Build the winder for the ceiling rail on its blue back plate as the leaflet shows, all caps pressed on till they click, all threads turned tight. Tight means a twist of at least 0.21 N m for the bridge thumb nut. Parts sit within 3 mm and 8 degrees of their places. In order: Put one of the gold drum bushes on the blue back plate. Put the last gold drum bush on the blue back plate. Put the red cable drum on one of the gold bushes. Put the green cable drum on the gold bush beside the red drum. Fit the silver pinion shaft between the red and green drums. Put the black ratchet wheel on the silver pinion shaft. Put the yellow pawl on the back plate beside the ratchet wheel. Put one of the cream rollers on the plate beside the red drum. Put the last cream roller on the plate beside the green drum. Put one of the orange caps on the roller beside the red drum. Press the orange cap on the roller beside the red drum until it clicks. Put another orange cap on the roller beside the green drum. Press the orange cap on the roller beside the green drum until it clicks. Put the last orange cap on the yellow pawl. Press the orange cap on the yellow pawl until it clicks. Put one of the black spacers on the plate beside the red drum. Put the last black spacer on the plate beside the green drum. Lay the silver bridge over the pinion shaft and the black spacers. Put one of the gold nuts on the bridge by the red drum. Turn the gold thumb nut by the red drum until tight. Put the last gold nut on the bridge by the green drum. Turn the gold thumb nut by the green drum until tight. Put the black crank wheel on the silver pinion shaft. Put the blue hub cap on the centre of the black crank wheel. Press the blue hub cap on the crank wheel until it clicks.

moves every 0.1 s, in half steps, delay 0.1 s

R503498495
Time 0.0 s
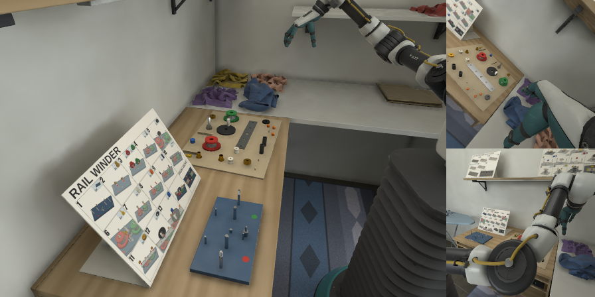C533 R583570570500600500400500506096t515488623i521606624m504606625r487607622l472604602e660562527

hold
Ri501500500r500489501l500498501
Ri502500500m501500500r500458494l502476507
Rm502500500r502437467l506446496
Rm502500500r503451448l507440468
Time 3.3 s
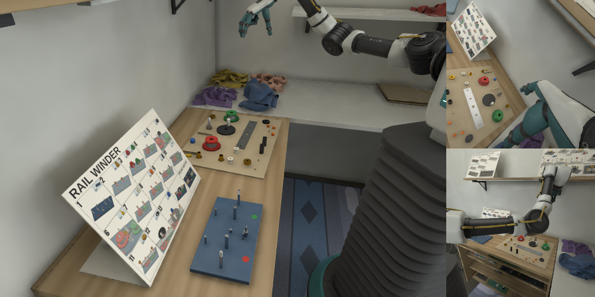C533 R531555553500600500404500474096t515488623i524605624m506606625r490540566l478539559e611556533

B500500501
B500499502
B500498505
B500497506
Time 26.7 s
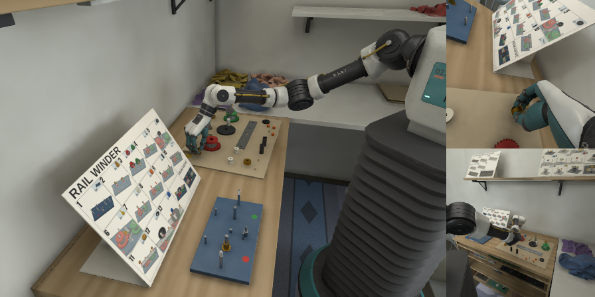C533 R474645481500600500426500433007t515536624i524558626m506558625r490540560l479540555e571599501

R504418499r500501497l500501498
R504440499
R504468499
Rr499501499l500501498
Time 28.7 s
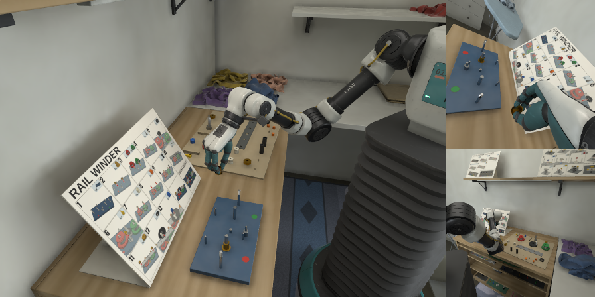C533 R496632425497600497426496433007t515536624i524558626m506558625r490542556l478541551e580617473

R544496394
R542500399
R538506410498500502500
R527518436
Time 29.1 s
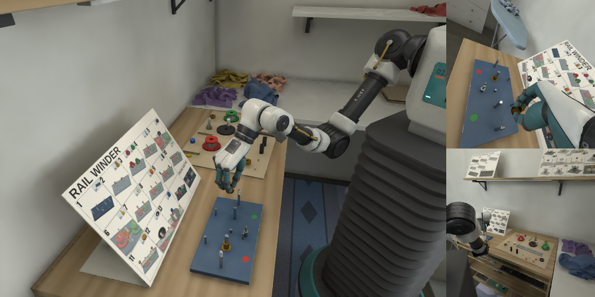C533 R504632404496600497426495433007t515536624i524558626m506558625r490542556l478541551e587620450

R516526467
R508518488
hold
hold
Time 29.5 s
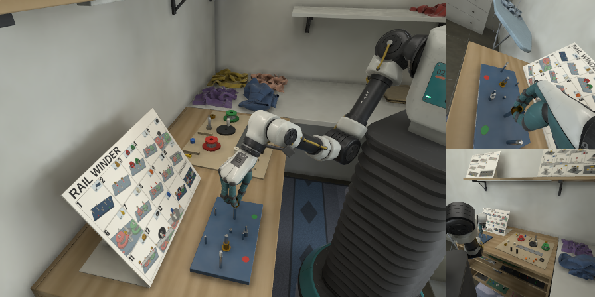C533 R507637397496600496426495434007t515536624i524558626m506558625r490542556l478541551e593621442

hold
R502504498498500502500
R502510498
R504514499
R504510499
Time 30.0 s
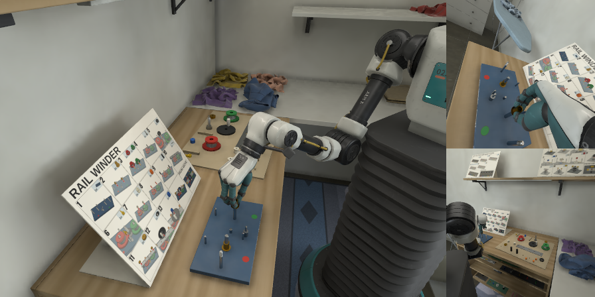C533 R506639397495600496426493434007t515536624i524558626m506558625r490542556l478541551e594622443

hold
R502498500
hold
hold
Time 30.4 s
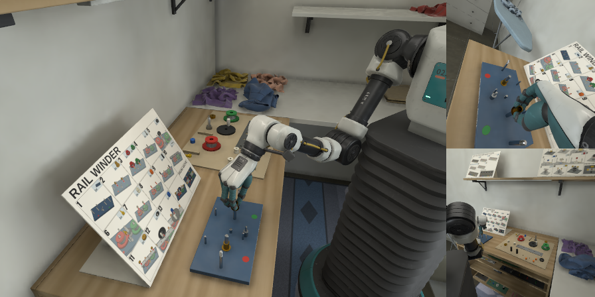C533 R507640397495600496426493434007t515536624i524558626m506558625r490542556l478541551e594622443

R502512500
R502526500
R504534499
R502534500500500502500
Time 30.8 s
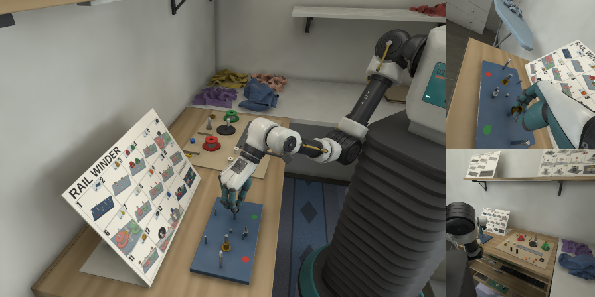C533 R507643397495600496426494434007t515536624i524558626m506558625r490542556l478541551e595623444

R502534500
R504528499
R504514499
hold
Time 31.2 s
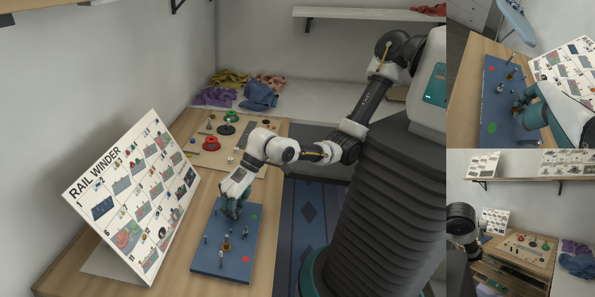C533 R507651397495600496426493433007t515536624i524558626m506558625r490542556l478541551e597624445

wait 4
R502498498t503513496i498490497r500501499
hold
hold
hold
Rt501507498i499495498m500498499
Rt500501500i500501500m500501500
Rt500498500i500502500m500502500
Rt500496500i500504500m500504500
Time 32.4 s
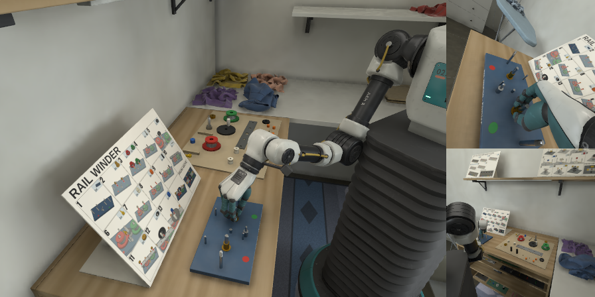C533 R506651397494600496426493433009t515534624i524558626m506558625r490543556l478541551e597624445

Rt500494500i500508500m500507500r500499502l500499501
Rt500494500m500506500r500498506l501498505
Rt500498500i500503500m500503500r500498506l501498505
Rr500497504l501498504
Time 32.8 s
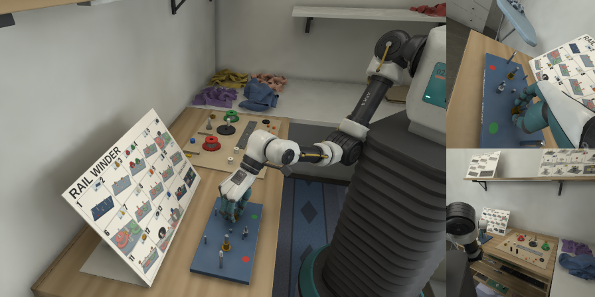C533 R507651397494600496426493433023t515528624i524566626m506565625r490541560l479540554e597624445

Rr500499504l500500504
Rr500501503
R502486500r500501503l500500502
R502468500502500498500l500500501
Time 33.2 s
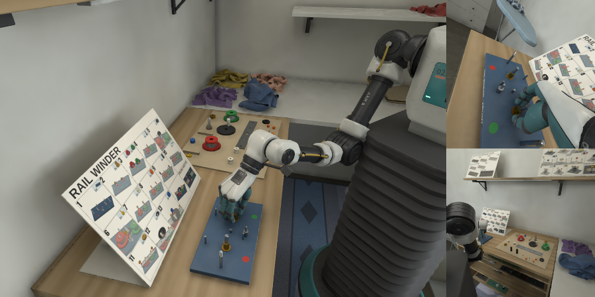C533 R507651397494600496426493433022t515528624i524565626m506565625r490540564l479539558e597624445

R502446500503500495500
R502426500505500495500
R502426500503500495500t500488500i500512499m500512500
R502440498503500495500t500479500i500520499m500521500
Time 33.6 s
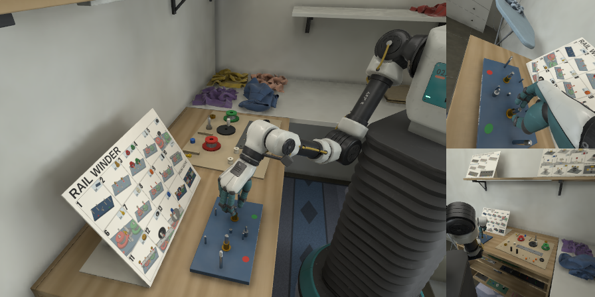C533 R507640397497600498425497433023t515528624i524566626m506566625r490540566l478539559e593620442

R502464500503500495500
R502482500
R502492500m500502500
hold
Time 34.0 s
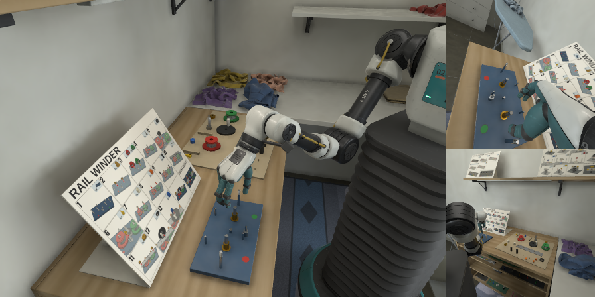C533 R507634397500600500425499433062t515509624i524585625m506586625r490540566l478539559e590619440

hold
R500498520500496500500t500499500i500502500m500501500
R494498546500492500500
R487496576500490500500
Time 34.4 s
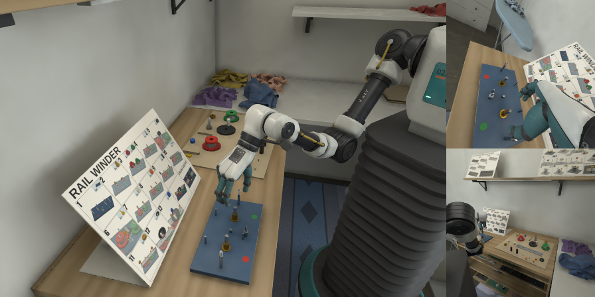C533 R506634400500600500427500432064t515507624i524586625m506586625r490540566l478539559e590619442

R482494593500486500500m500501500
R482496603500484500500
R483496607500484500500
R481496609500484500500
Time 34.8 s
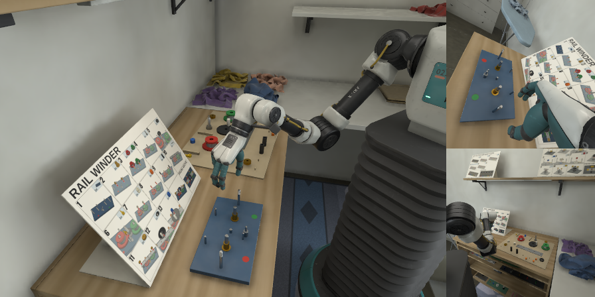C533 R502634419500600500434500425065t515507624i524587625m506587625r490540566l478539559e584620462

R481496607500484500500
R481496605500484500500
R483496605500486500500
R481496607500486500500
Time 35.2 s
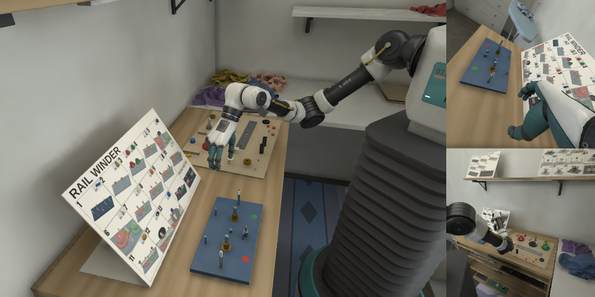C533 R497634445500600500444500417065t515507624i524587625m506587625r490540566l478539559e578610496

R481496607500484500500
R481494607498484500500
R481494607498484500500
R481496607500484500500
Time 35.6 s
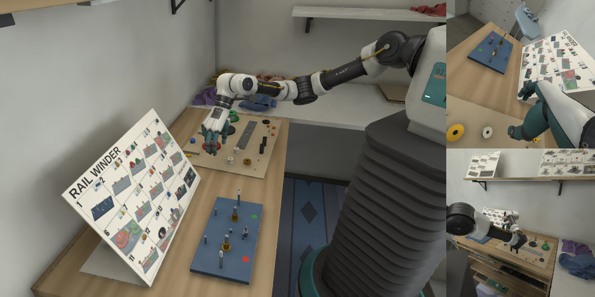C533 R492633468500600500454500411066t515507624i524587625m506587625r490540566l478539559e577596514

R481496607500484500500
R483496605500484500500
R482498603502486500500
R485514586502488500500
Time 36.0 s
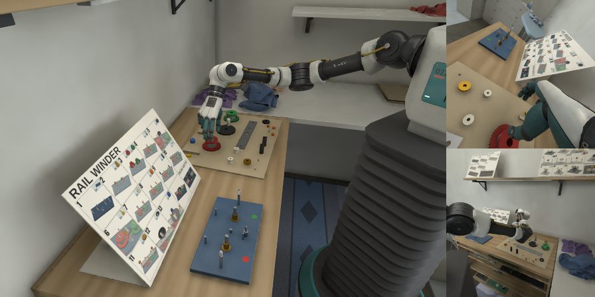C533 R488633488500600500463499407066t515507624i524587625m506587625r490540566l478539559e575589518

R489532563500490500500
R498542533
R502538512502496500500
R504522501
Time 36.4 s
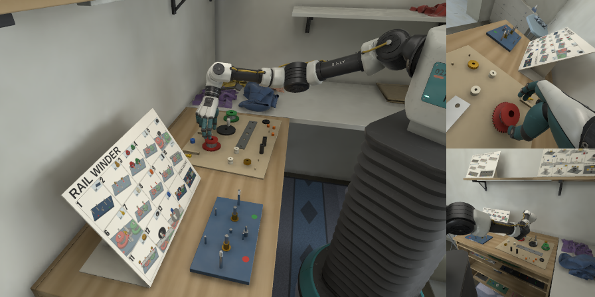C533 R486641500500600499469499405066t515507624i524587625m506587625r490540566l478539559e570587512

hold
hold
hold
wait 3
R506494499
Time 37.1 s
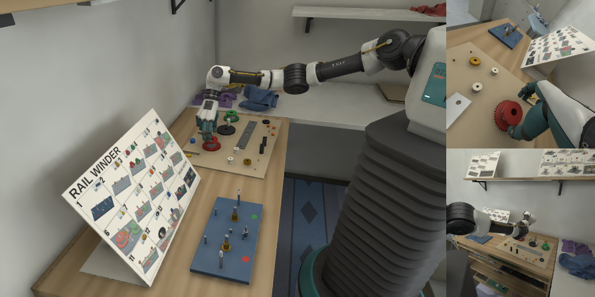C533 R486643500500600500470500405066t515507624i524587625m506587625r490540566l478539559e569588510

hold
hold
hold
R504508497500502500500t500504501i500497501m500498500
R503518495t500511500i499494501m500495500r500500498l501500499
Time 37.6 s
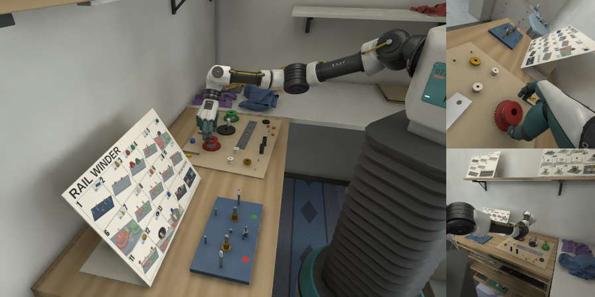C533 R486643500500600500470500405065t515507624i524587625m506587625r490540566l478539559e569588510

R503524495t500505500i500497500m500498500r499500500l501500500
R504520499t500498500i500501500r500500501
R506510499i500502500l500500501
Rt500496500
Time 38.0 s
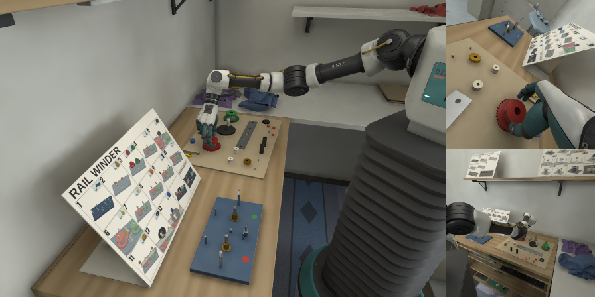C533 R486648500500600500469500405058t515511625i524584626m506585625r490540566l479539559e568590508

Rt500499500
Rt500504500i500496500m500495500
hold
Ri500495500m500495500
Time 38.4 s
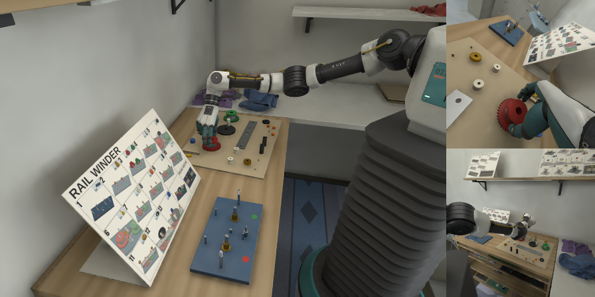C533 R486648500500600500469500405054t515512625i524581626m506581625r490540566l479539560e568590508

Rt500504500i500495500m500495500
Ri500495500m500495500
Rt500499500i500494500m500495500
Ri500494500m500500499
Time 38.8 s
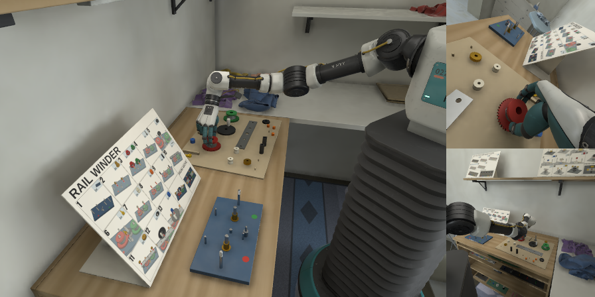C533 R486648500500600500469500405048t515513625i524576626m506577626r490540566l479539560e568590508

Rt500506499i500497499m500497499
Rt501521497i499494498m500493498r500500497l500500498
Rt502531493i499488497m500487496
R504492497t503532492i498485497m500485496r500500497l501500497
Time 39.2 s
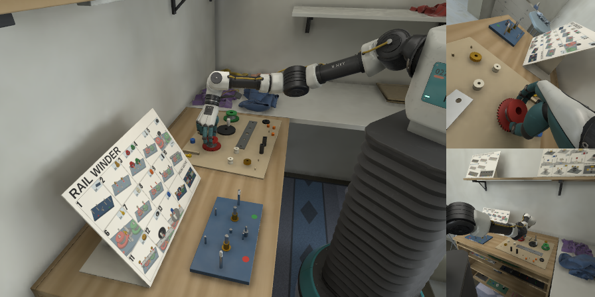C533 R486648500500600500469500405044t515516624i524575625m506575625r490540564l479539558e568590508

R504476497t503532492i498483497m499483496r500500497
R504452499i498482496m499483495r500500497l501501497
R506424501r500500497
R506408501r500500497l500500498
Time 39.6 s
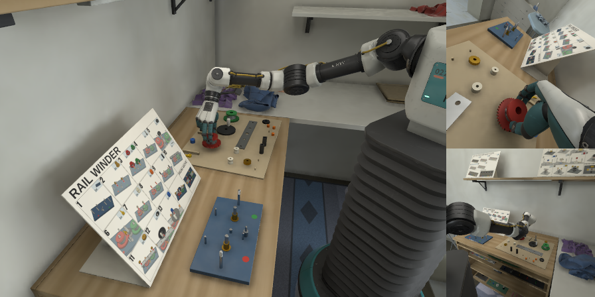C533 R486640500500600500469500405043t515516624i524574625m505574625r490540560l479540555e569587512

R506416499m500485495l500500498
R506440497r500501497l500500498
R504468497
Rl500501498
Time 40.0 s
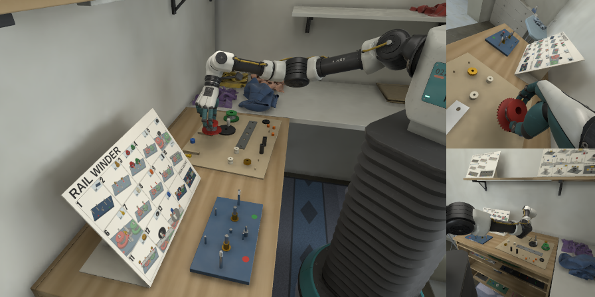C533 R486628500500600500469500405043t515516624i524574625m505574625r491541558l479540553e570583516

R504496499
Rr499501499l500501499
R505494495
R506494477500504502500
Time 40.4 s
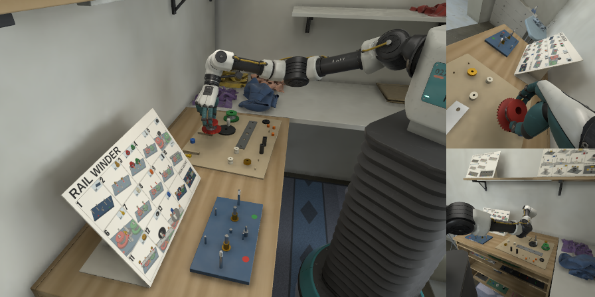C533 R486628500500600500469500405043t515516624i524574625m505574625r490542556l478541551e570583516

R509494450500508502500r500502499l500501500
R511496419500512500500
R513496396500514500500
R514496386498514500500
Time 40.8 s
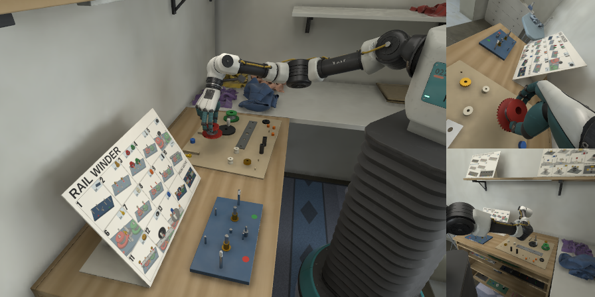C533 R488628484500600500462500408043t515516624i524574625m505574625r490543556l478542551e573587517

R513494384498516500500
R515494383500516500500
R515494385500516502500
R513496384500514502500
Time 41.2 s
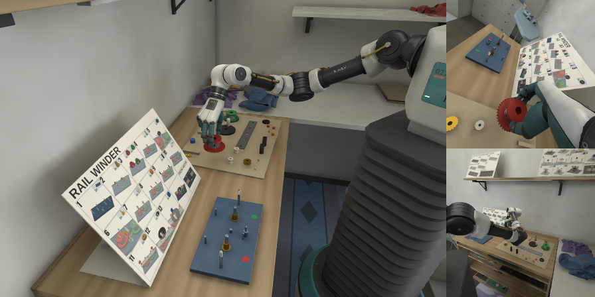C533 R490627463500600500453500412043t515516624i524574625m505574625r490543555l478542551e574596510

R513496384500514500500
R513496382498516500500
R514494386500516502500
R515494383500516502500
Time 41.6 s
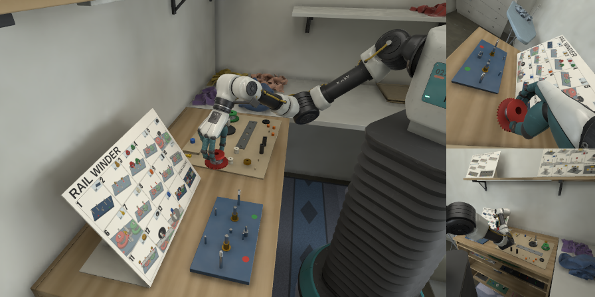C533 R493628436500600500442500419043t515516624i524574625m505574625r490543555l478542551e574611482

R514494386500516500500
R514496386500516500500
R513494384500514502500
R515496385500514502500
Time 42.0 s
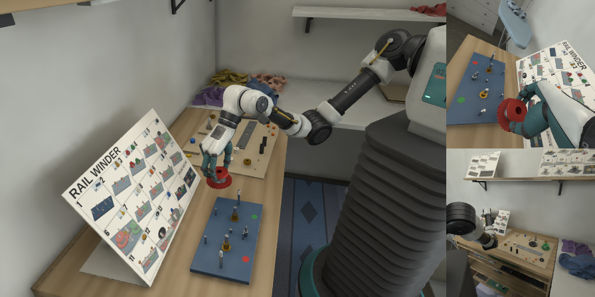C533 R495627414500600499434500425043t515516624i524574625m505574625r490543555l478542551e576614461

R515496383500516500500
R514496386500516500500
R514494386500516502500
R514498390500516502500
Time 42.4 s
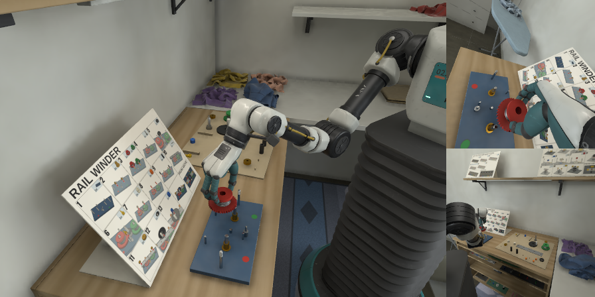C533 R497627390500600499426500433043t515516624i524574625m505574625r490543555l478542551e581611437

R512504398500514502500
R509516427500510502500
R507524462
R504518487
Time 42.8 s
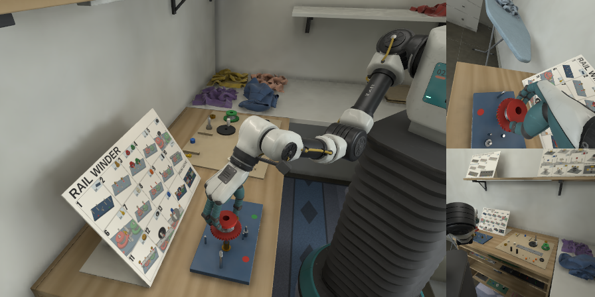C533 R499630372499600500420500440043t515516624i524574625m505574625r490543555l478542551e585604422

hold
hold
hold
R504510501t502532492m501484495
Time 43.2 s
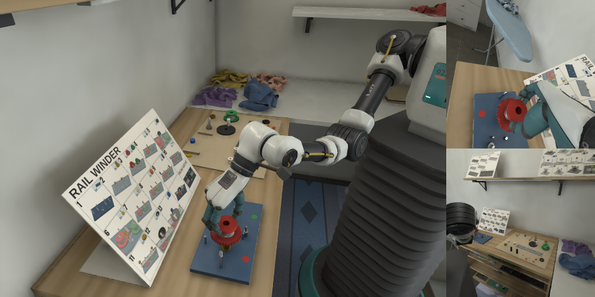C533 R499632371499600500420499440043t515516624i524574625m505574625r490543555l478542551e586604422

R506524501
R506536501502500498500
R504536499
R502524500
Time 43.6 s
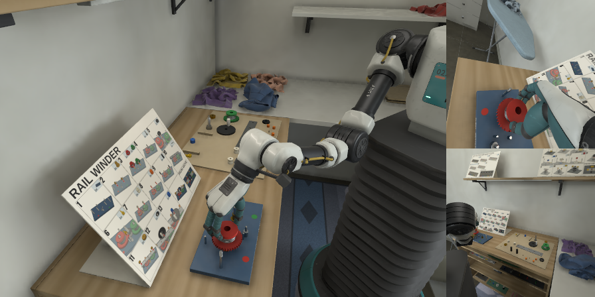C533 R500638371500600500420500440044t515515624i524574625m507574625r490543555l478542551e587605422

R504510499
hold
hold
R502496500
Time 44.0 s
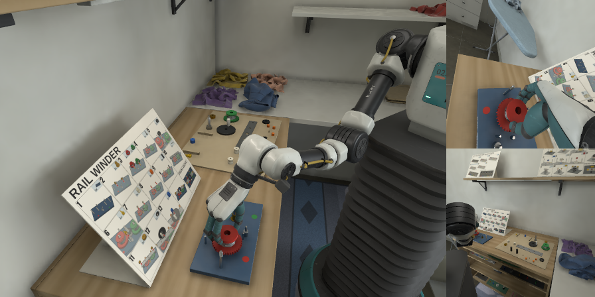C533 R500641371500600500420500440044t515515624i524574625m507574625r490543555l478542551e587606423

R500496500
hold
R502498502
hold
R504498501
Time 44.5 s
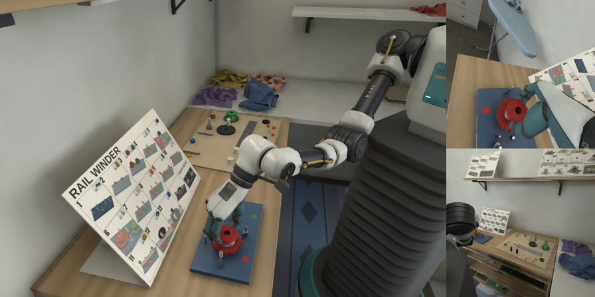C533 R499641371500600500420500440043t515515624i525574625m507574625r490543555l478542551e587606423

R504500499
hold
R504502499
R502506500
hold
